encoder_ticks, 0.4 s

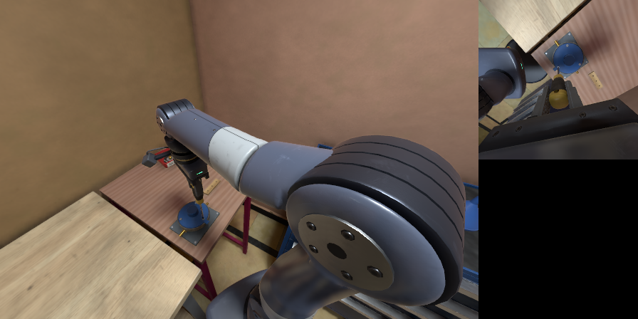R joints -20 4 89 0 87 -87, 371 112 231, 2 0 -100, 96 29 2, 31. Torso joints 476. Base. Camera 19 120 612, 71 -30 -64, -39 -92 0
1821,2088,3056,2044,3038,1060,31,476,0,0,2048

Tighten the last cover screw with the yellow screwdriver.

1817,2090,3059,2043,3034,1693,21,476,0,0,2048
